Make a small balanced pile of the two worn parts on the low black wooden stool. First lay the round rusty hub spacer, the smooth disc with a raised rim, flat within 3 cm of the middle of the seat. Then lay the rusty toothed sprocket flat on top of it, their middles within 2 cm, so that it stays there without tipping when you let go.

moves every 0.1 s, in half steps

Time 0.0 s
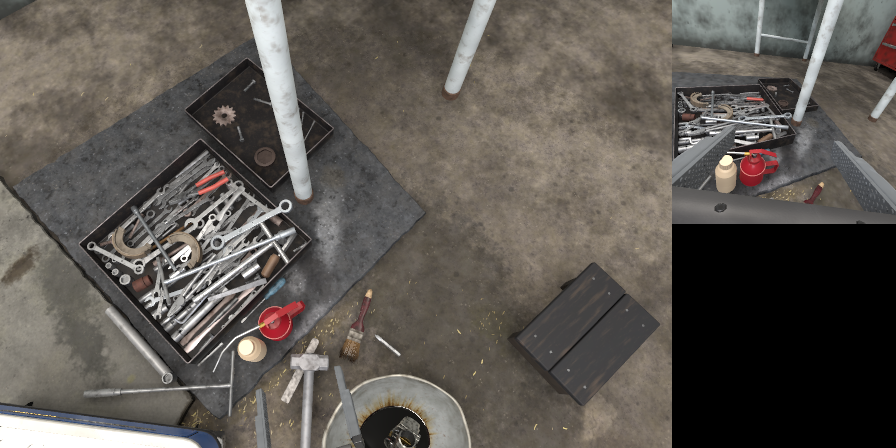C571 R483706248479541589596493526128

R498502500
R495498510498500500500
R496494528494502502500
R493486554490502503500
R487476575486504507500
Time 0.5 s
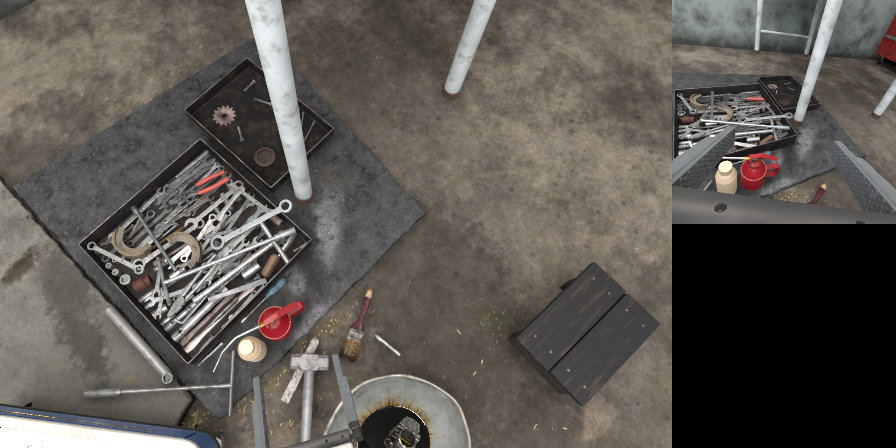C571 R481704255479545587597496526128

R482470593483504509500
R481466601483506509500
R479466605486506507500
R479464607487508509500
R479464607487510509500
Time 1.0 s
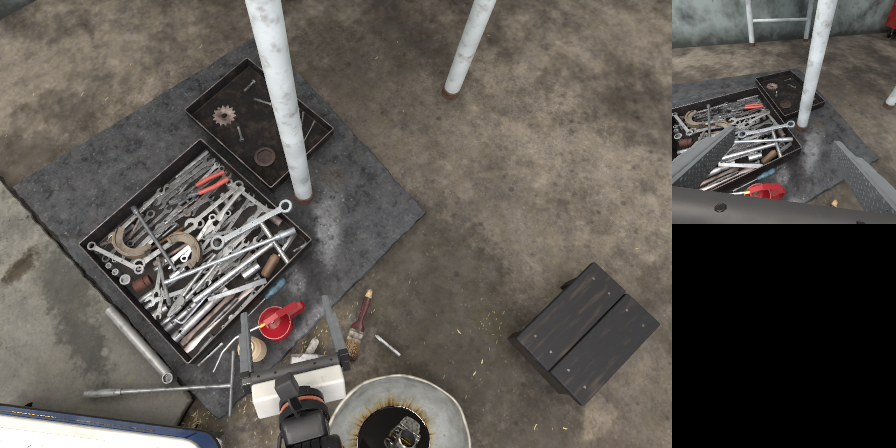C571 R477695280479555581598508520128

R481462607487510509500
R481462607487512511500
R483462609487514511500
R481466609485514511500
R477470607483516511500
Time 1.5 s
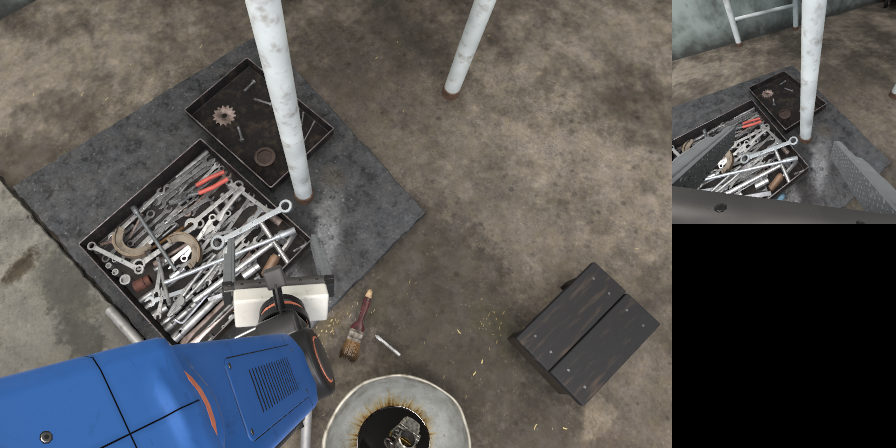C571 R472685307481564575598520508128

R473478604479518511500
R471486604475520508460
R470496598474522504460
R468506588474524500460
R469512580474526496500
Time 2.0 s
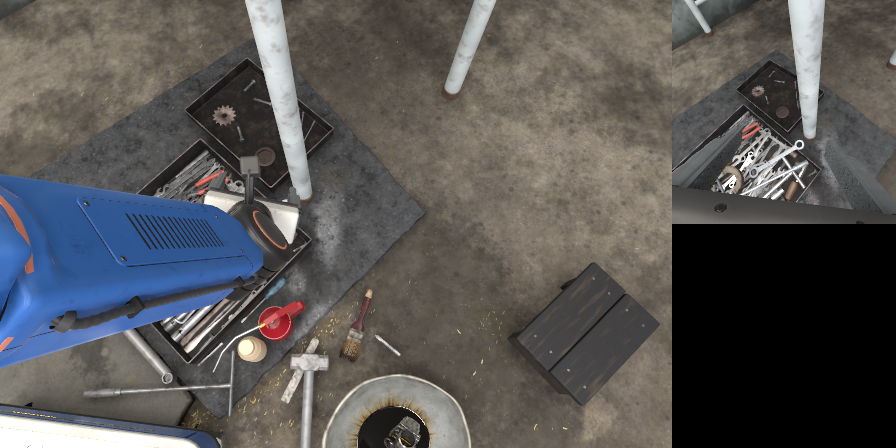C571 R464682331491578562596524484095

R471516574474526494476
R472522568476526492500
R472528560477528488500
R472532554481530487500
R475536550485530483500
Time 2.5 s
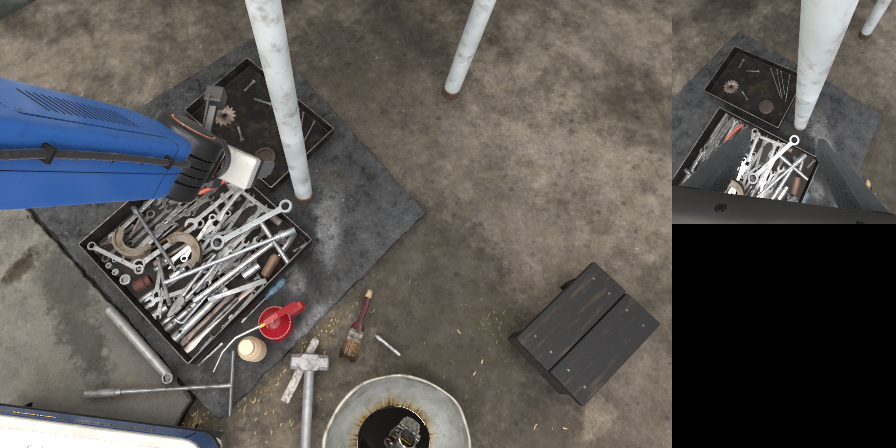C571 R458686346511589544590510457086

R477542545487528481500
R479540543491528479500
R480544537495528480500
R480556537497528478500
R479566541500528476500
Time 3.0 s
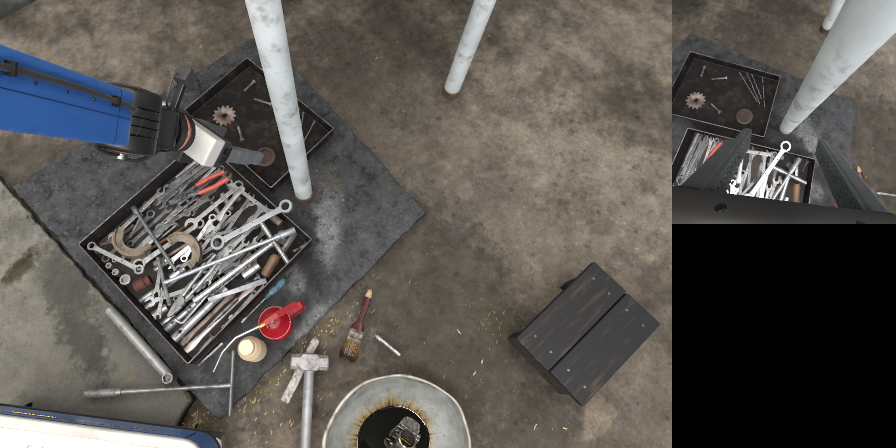C571 R453697357536587533577492436086

R475578544502526474500
R473584548508524472500
R473590550512518475500
R473594552515514479500
R473596552515510483500
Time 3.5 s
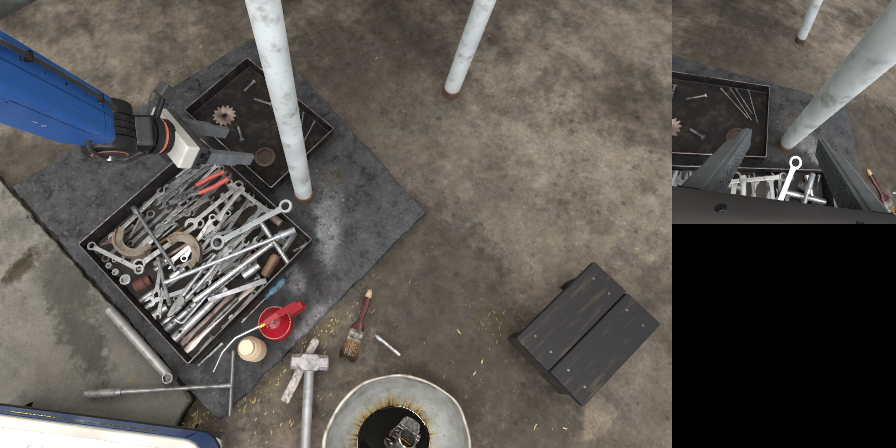C571 R446718369559575531561484423086

R473600552517506487500
R475600552516502493500
R477604553516500499500
R481606553514498503500
R487610549512498507500
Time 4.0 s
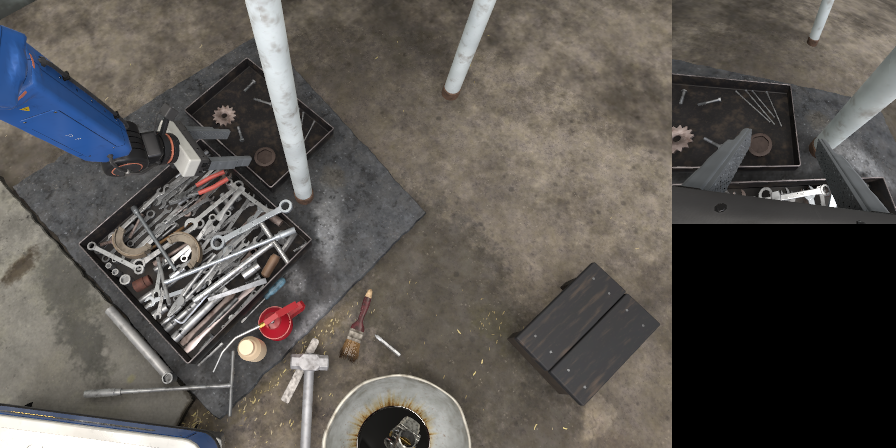C571 R440744382562569538559492420086

R497610546509498509500
R505608542507496508500
R514602539505496508500
R518586533
R520560525502498504500
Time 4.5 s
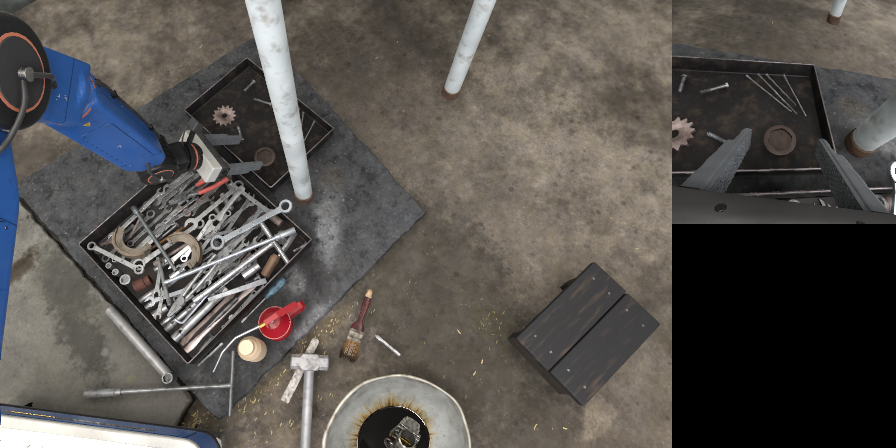C571 R442768391557571542561499420086

R517536515
R509518509
R500508504
hold
hold
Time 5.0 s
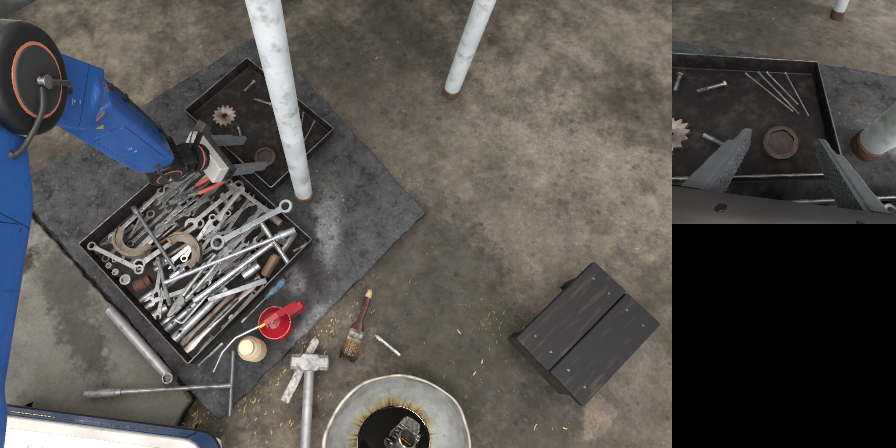C571 R444771392556571543561500421086

hold
hold
R500506502
R500508504
hold
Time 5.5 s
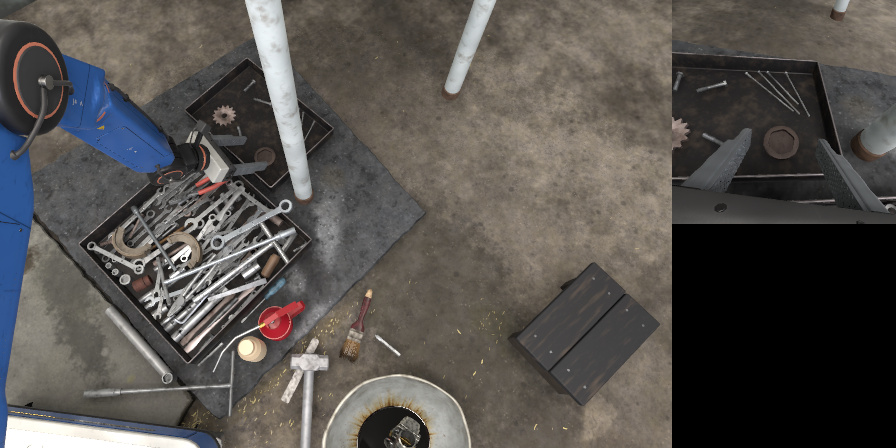C571 R444771393556571543561500421086

hold
hold
R507518508
R517532517502500498500
R525546524
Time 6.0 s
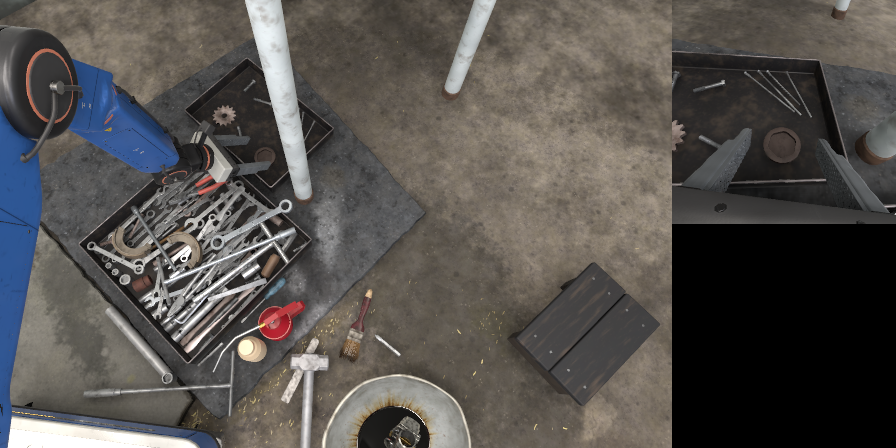C571 R446775395556570543561500421086

R524546526502500498500
R521544519
R511542513
R506536506
R502528504
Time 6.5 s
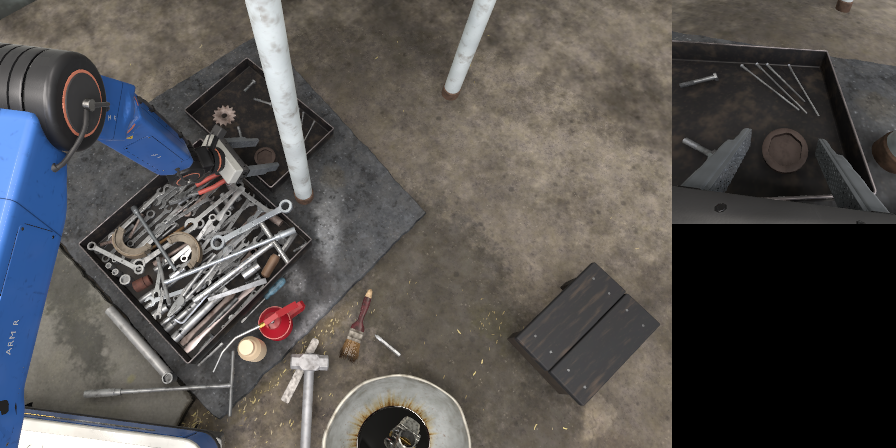C571 R450784398557570544561500421086

R500516502
hold
R500504502
R500504500500500500460
R500504500500500500460
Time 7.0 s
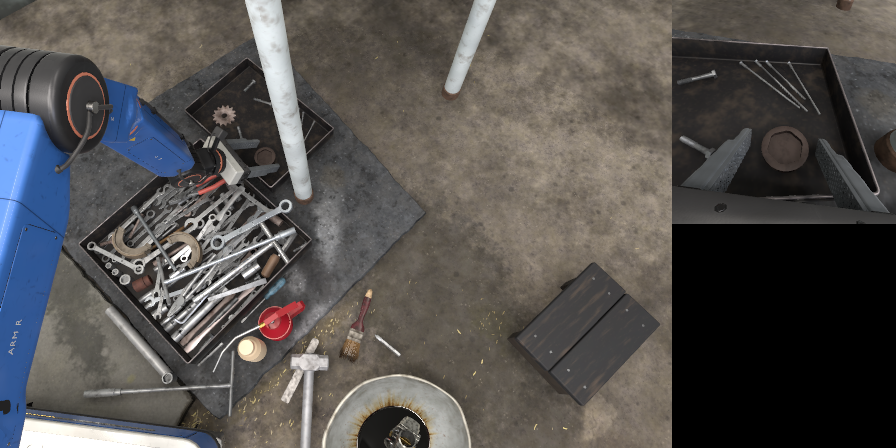C571 R450786398557570544561500421086

R500504502500500500460
hold
hold
R500504502500500498460
R500500502500500498490
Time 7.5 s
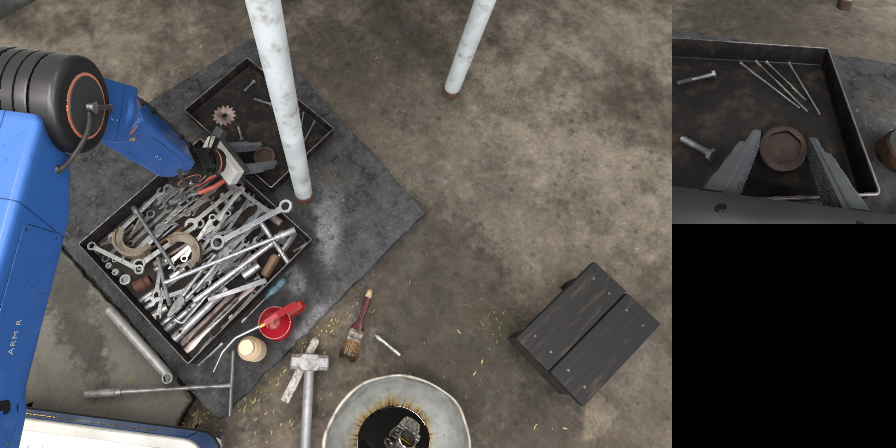C571 R450786398557569544561500421062

R498486500500500500490
R496468498500500500490
R489450491
R481442487
R481446487
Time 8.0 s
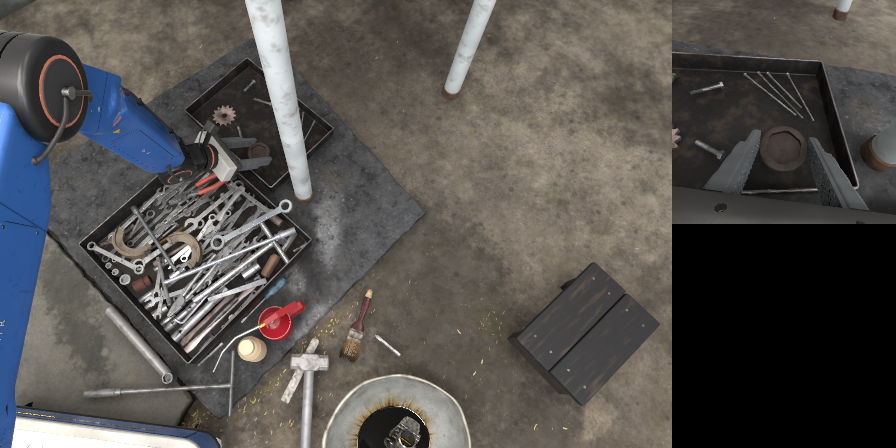C571 R447774396557569544561500421062

R487462491
R492482495
hold
hold
hold
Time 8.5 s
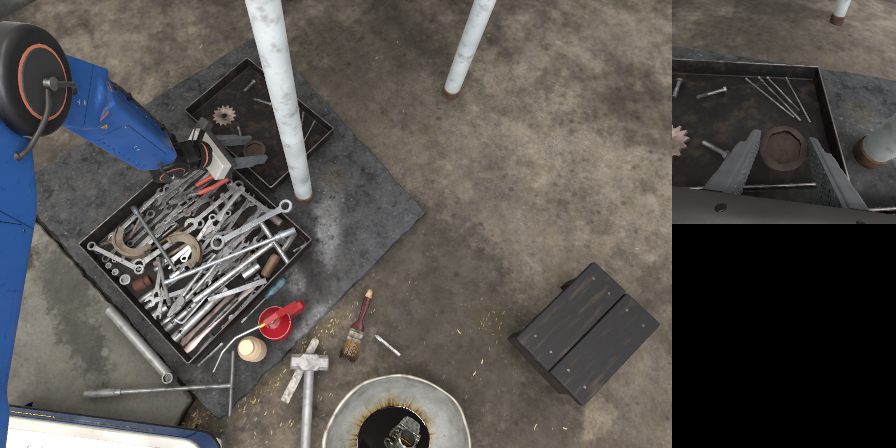C571 R446771395557570544561500421062

R494490496
R489472483
R486452461498500498500
R490444439496500496500
R501446418495502492500
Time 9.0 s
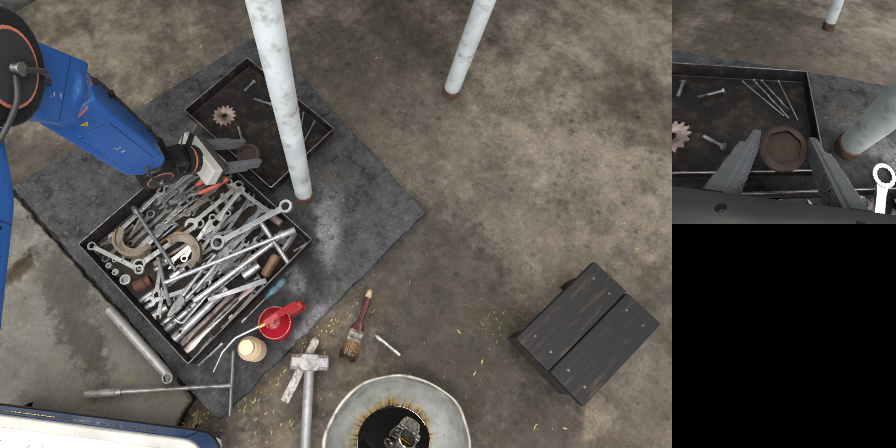C571 R444760385558569543561498421062

R516452407493502492500
R531460400493504492500
R540464400493504492500
R548470401493506492500
R556472405493508492500
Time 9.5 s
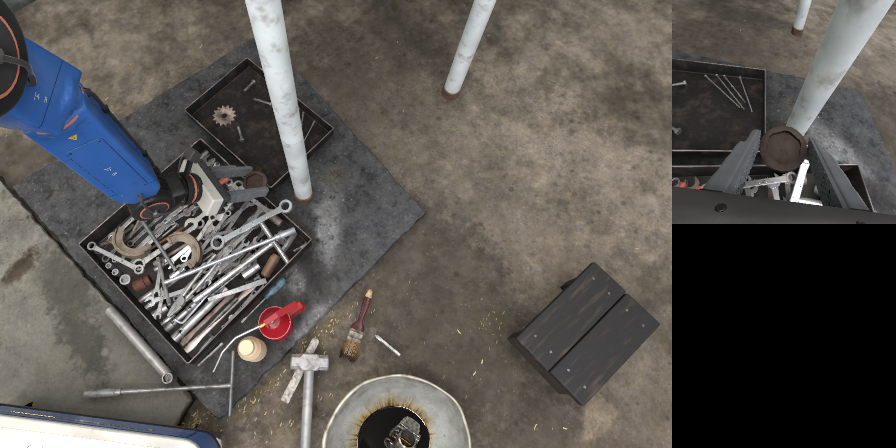C571 R453750360564567537558489420062

R564474408493508492500
R572476410495510492500
R578480415496512494500
R583482421496514494500
R589486428496514494500
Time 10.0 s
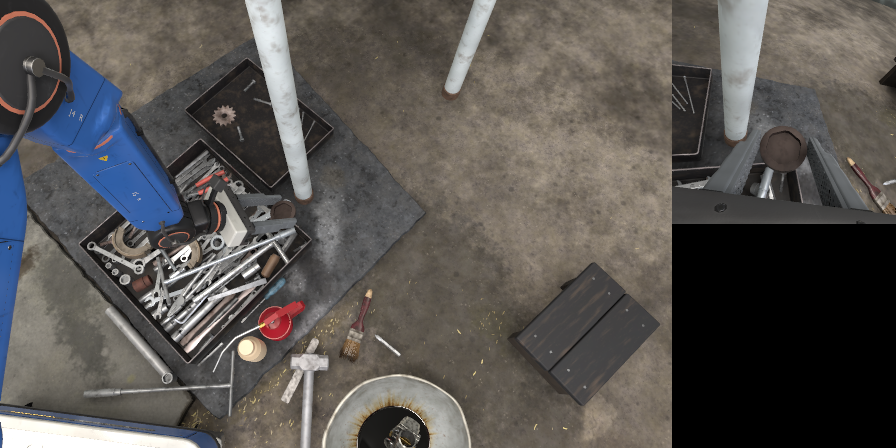C571 R472744338570565529550483415062

R593488432498514494500
R594488436500514496500
R598488440500516496500
R600488444502516496500
R604490449502516496500
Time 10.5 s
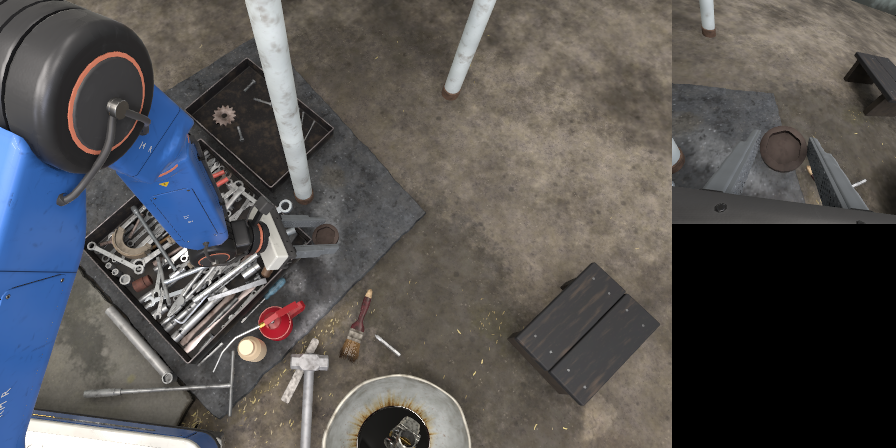C571 R497740323575563520538483409062

R605492453504514496500
R605494457504514498500
R607494461504514498500
R607492463504514498500
R607494461504512498500
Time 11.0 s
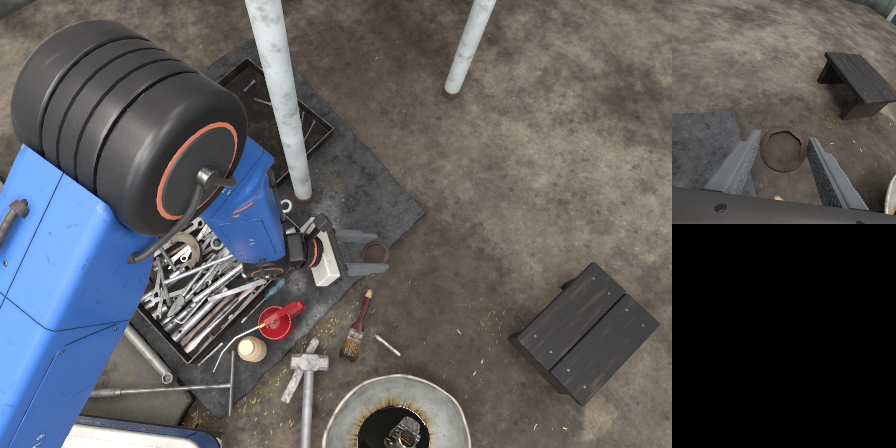C571 R525738312578562513527486405062

R605494461504512496500
R605494461504512498500
R605494463504512498500
R607494463504510498500
R604496465502510498500
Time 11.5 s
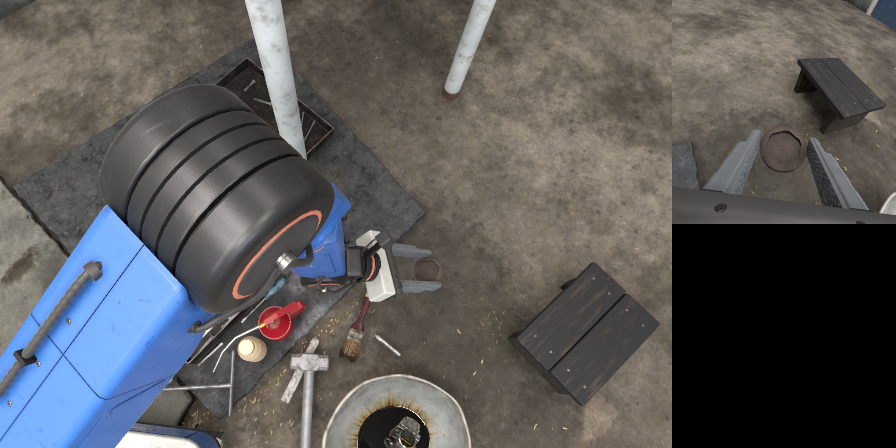C571 R553737302579560507517489402062

R604498465502510500500
R604498467502510500500
R606498465502508500500
R606498467502508502500
R606500465502508502500
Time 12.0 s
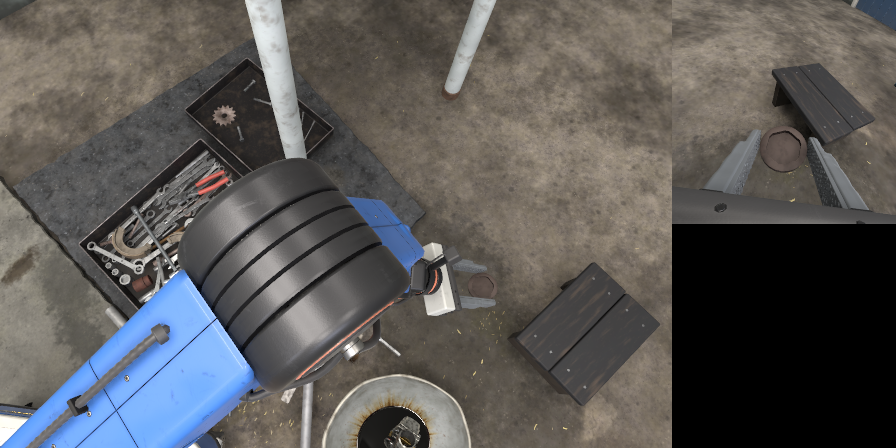C571 R580736293579562502509491401062

R604502465502506502500
R604504465502506504500
R604504467504504504500
R602506467504504504500
R602510465504502504500
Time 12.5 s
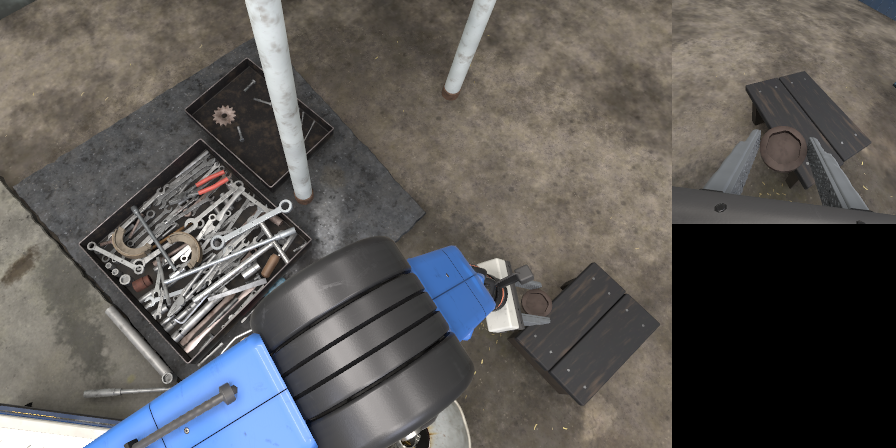C571 R607738284576565500505494400062

R602512467504502504500
R602516465504502506500
R600522466504500506500
R596530468506498504500
R584548471506498502500
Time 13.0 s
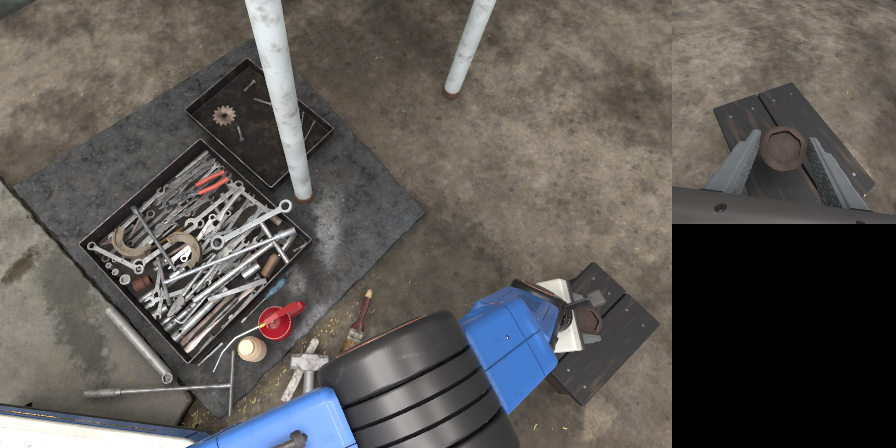C571 R634743275572569502505498400062

R570562474504498502500
R543566485
R519558491
R502542498
R496528498
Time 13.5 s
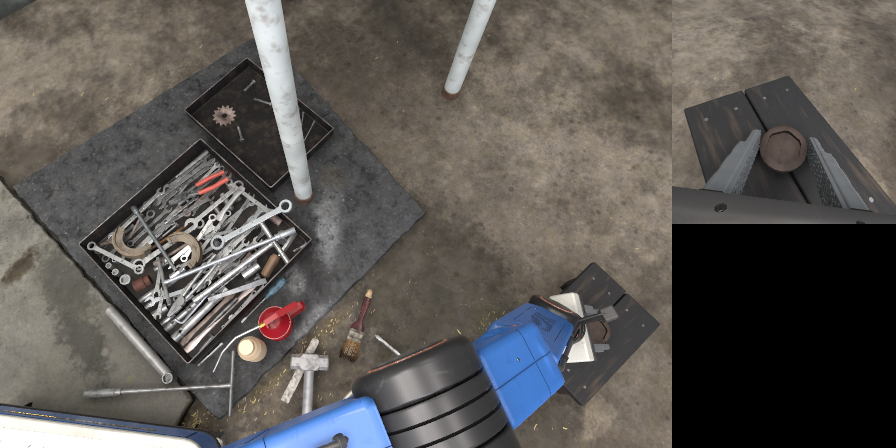C571 R643757273572570503505499400062

R494516498500500500500
R492508497
R492504495500500500500
hold
hold
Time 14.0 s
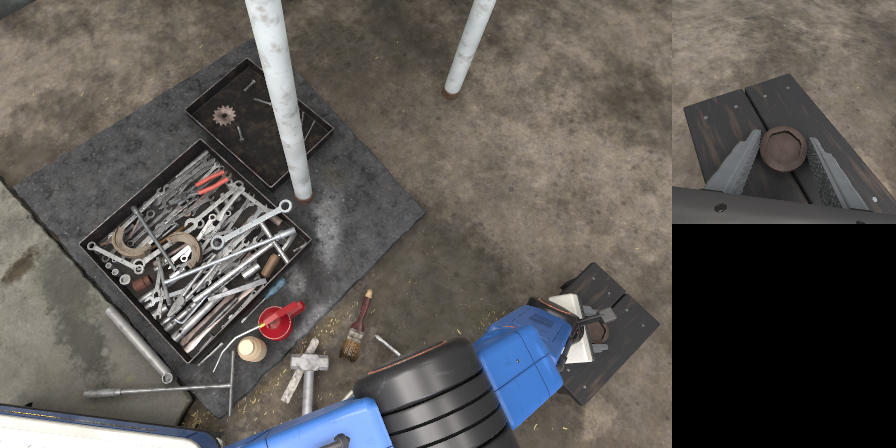C571 R643758273572570504506500400062

R494504496498500500526
hold
hold
hold
hold
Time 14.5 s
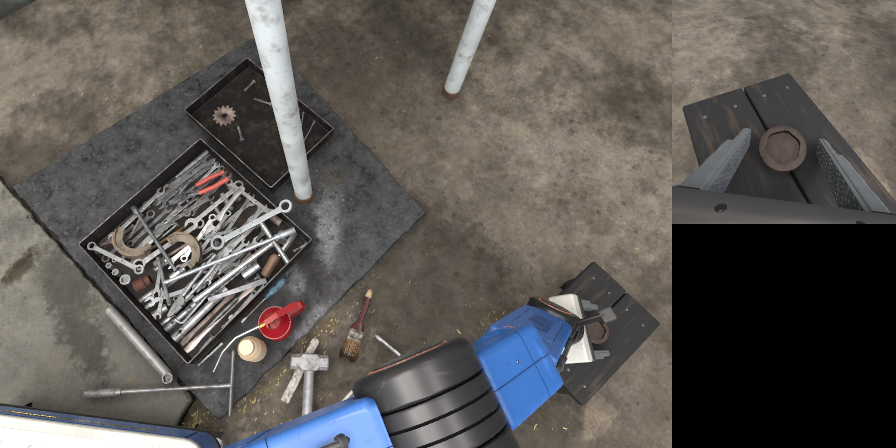C571 R643758273571570504506500400088

R494504498
R492502495
R488488495
R484470495
R476456498
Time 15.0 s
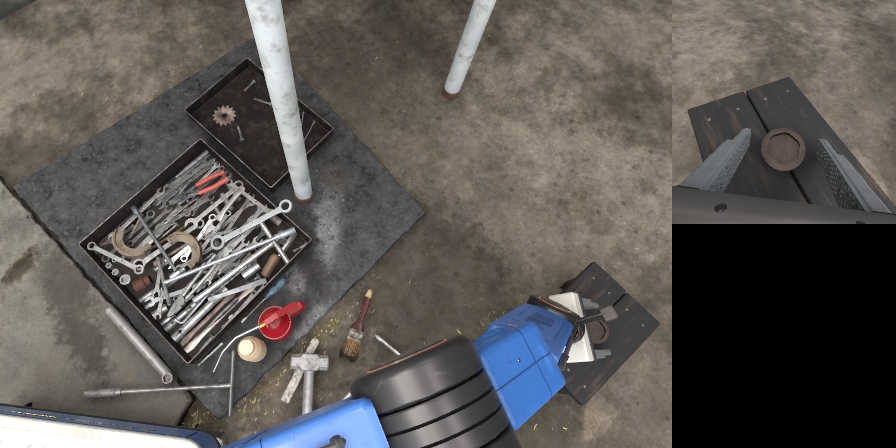C571 R641754273572570504506500400088

R464454500
R441452508498500498500
R419452513496500498500
R400460522494500496500
R396468527492500495500
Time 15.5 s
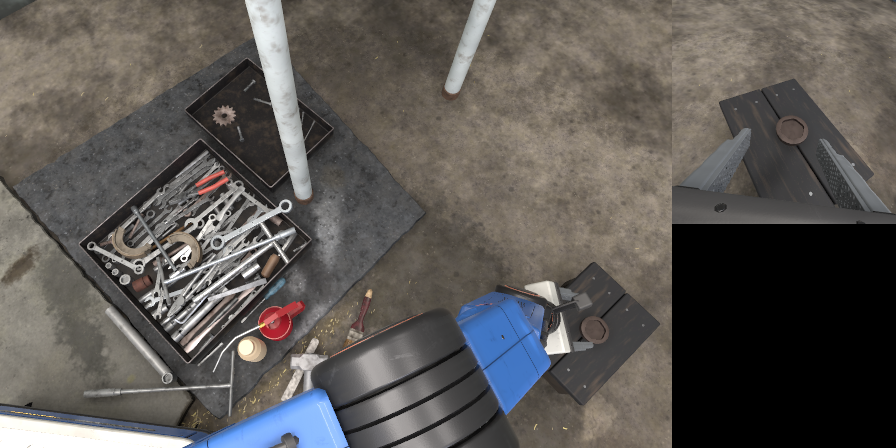C571 R623741277574568503507498400088

R392480531492500495500
R392486533494498496500
R392490535494496496500
R389492537494496496500
R389494541496494496500
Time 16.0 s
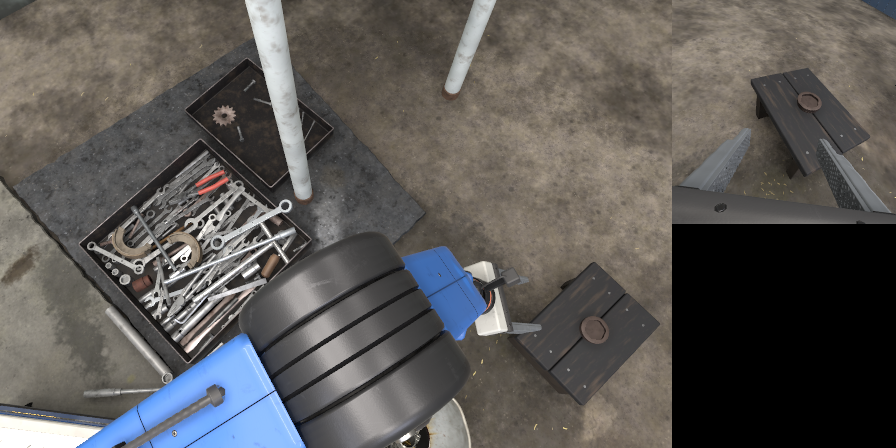C571 R596737285576564502509493401088

R389498539496494496500
R391498537496494496500
R391498537496492496500
R389498537496490498500
R389498539496490498500
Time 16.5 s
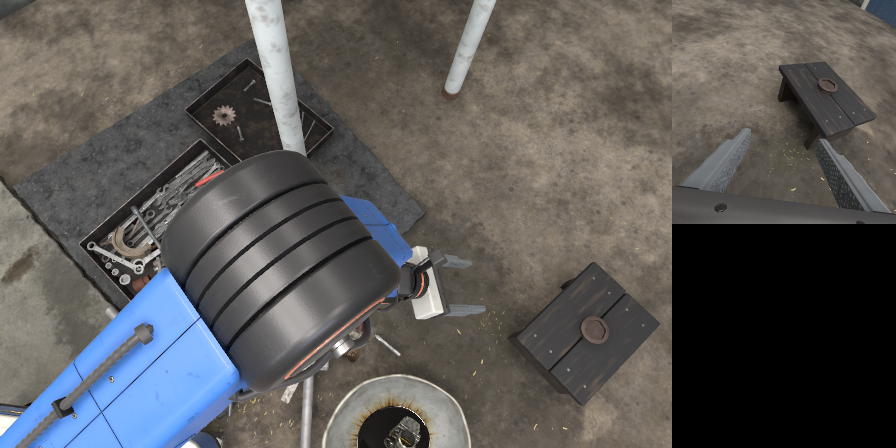C571 R568736294578562506516490402088

R389498541498490498500
R389502541498490500500
R389504541496490500500
R389504541496490500500
R391504543498488500500
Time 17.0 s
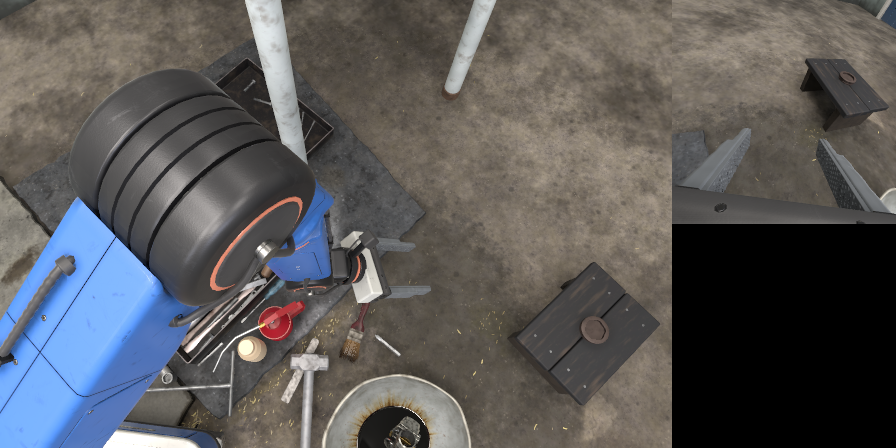C571 R540735304578561512525487404088

R391502545498488500500
R391502547496488500500
R391504547496488502500
R393506547496486502500
R395506547496486502500
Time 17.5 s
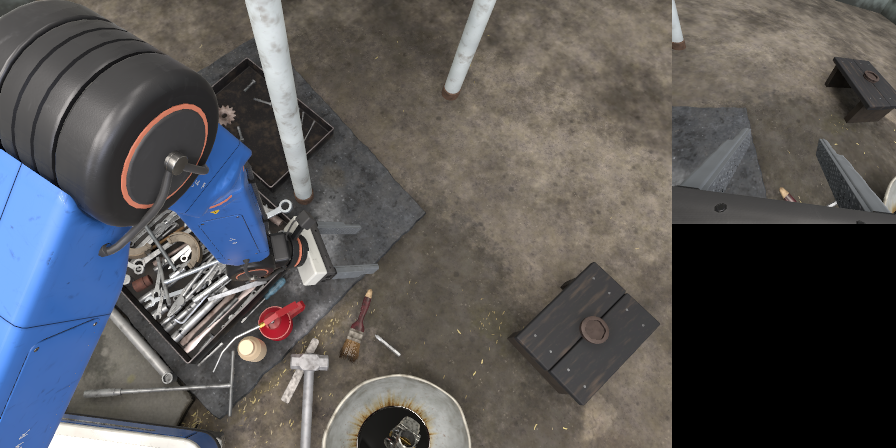C571 R512735316576562519535484408088

R393508549496486502500
R392508553498488502500
R394510555498488500500
R396512557498486500500
R398514560498486502500
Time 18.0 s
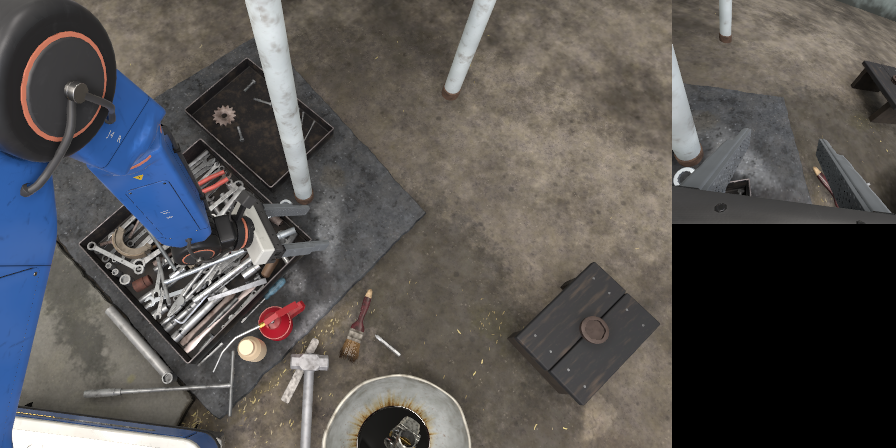C571 R485736329574563526546482413088

R400514564500488502500
R403516568500488502500
R407518572500486502500
R413520577502486502500
R415522579504488502500
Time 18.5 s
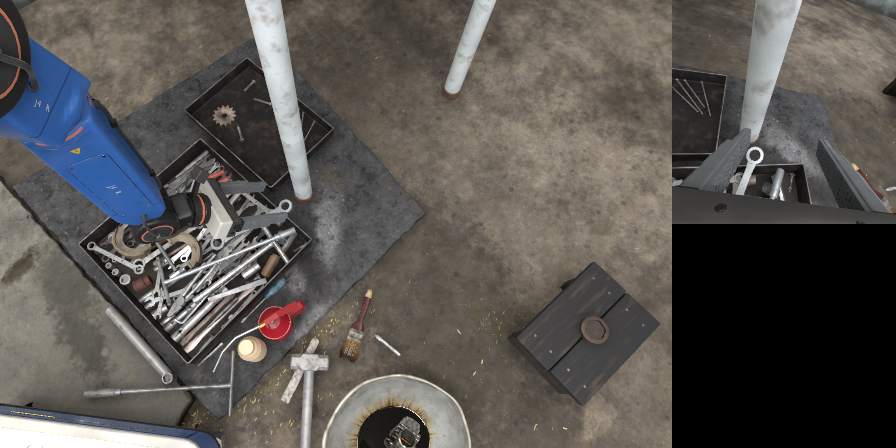C571 R462740346570563534555483418088

R418522585506490502500
R422522589506490502500
R426524591506490502500
R428526592506490502500
R430524596506492504500
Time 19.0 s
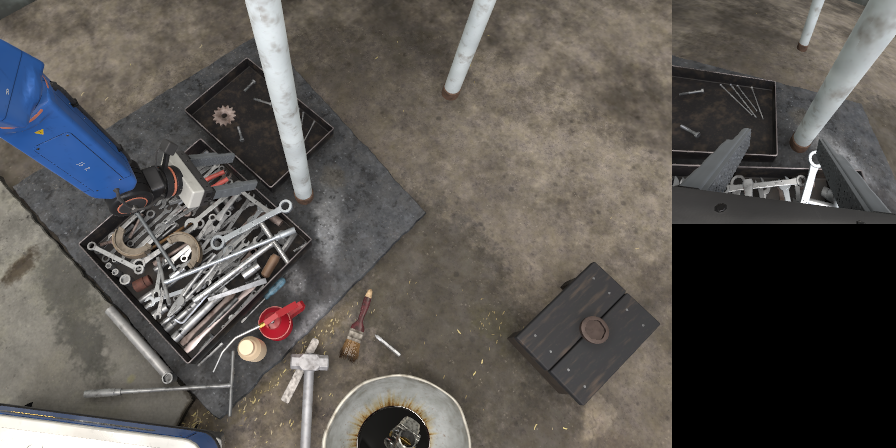C571 R442745369566562542561488422088

R432526598504492504500
R436530598504492504500
R438530598504492504500
R439532600504492506500
R439532602503494508500
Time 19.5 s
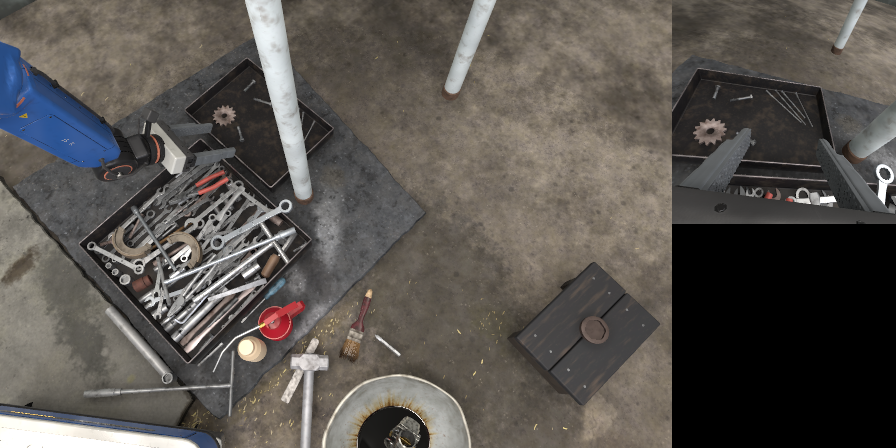C571 R426751394561564547566493425088

R441538600501494508500
R443538601501494508500
R450544599501492508500
R456548599501492510500
R468554592499494510500
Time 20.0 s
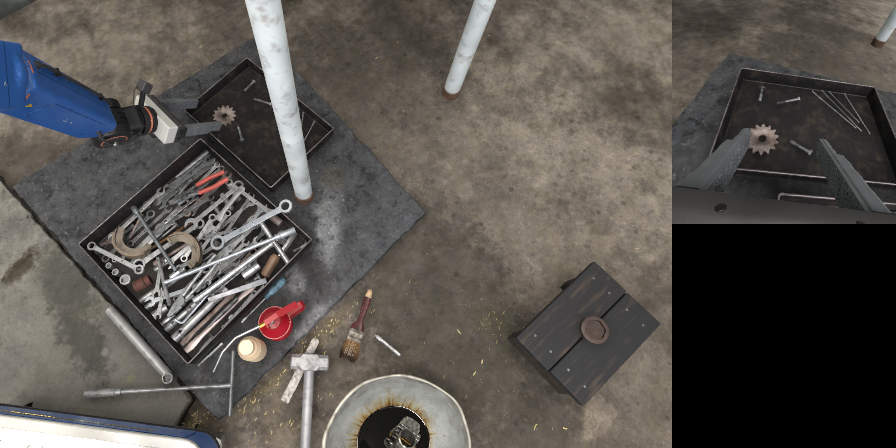C571 R413762418554568550570498428088

R483558579499494508500
R498552556
R510540533
R509522517
hold
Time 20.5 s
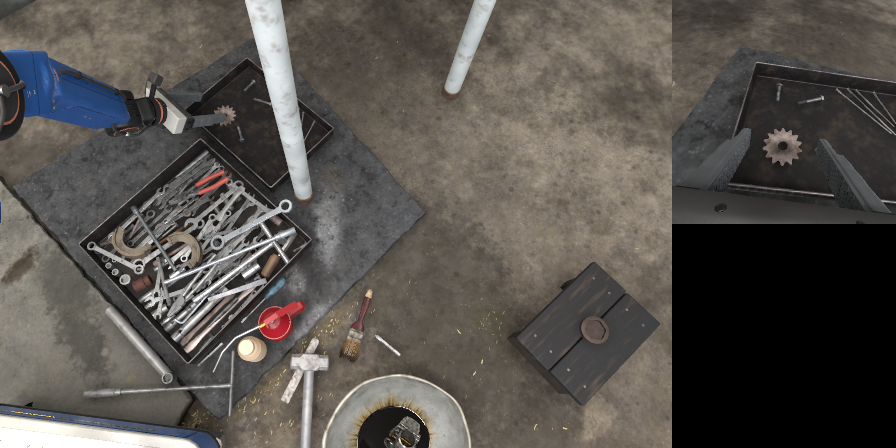C571 R413771429551570551571500430088

hold
hold
hold
hold
hold
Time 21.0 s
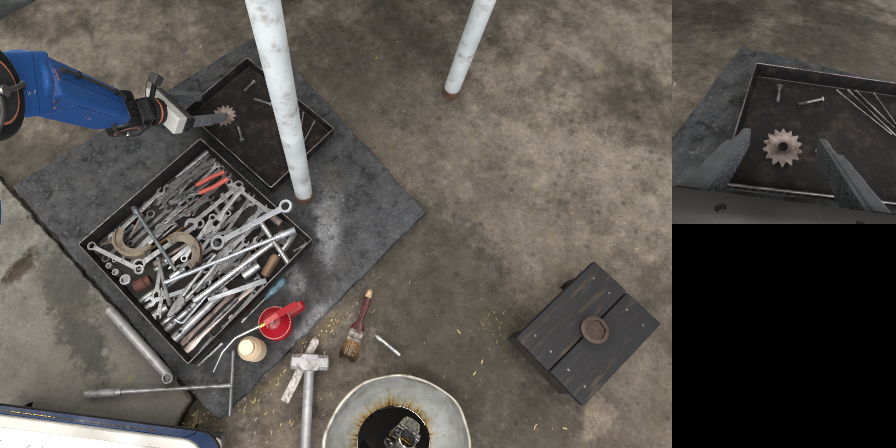C571 R413770428551569551571500430088

R502504502
hold
hold
hold
R506518506500500500491
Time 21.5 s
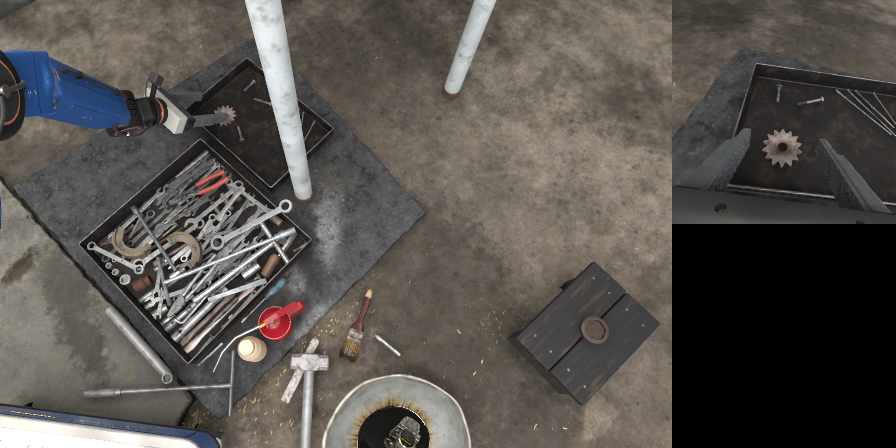C571 R413770429551569551571500430088

R513534513
R519548517
R519552517
R517550517
R515548515
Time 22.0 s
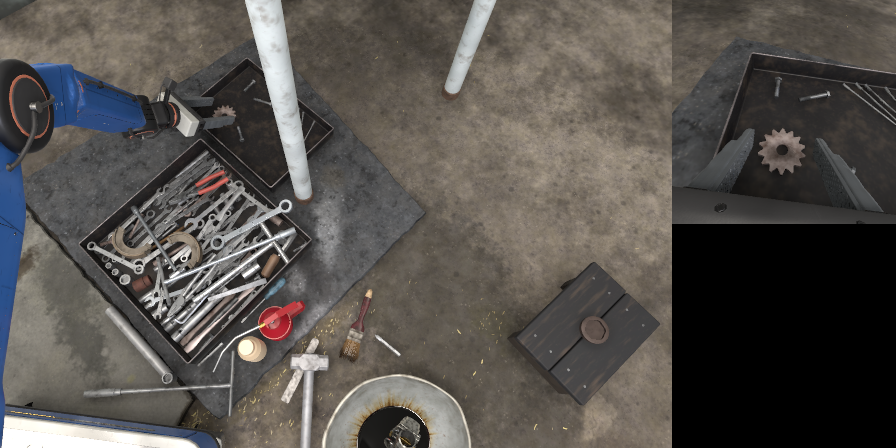C571 R417781432551570551571500430079

R509538513
R505530508
R502518506
hold
hold
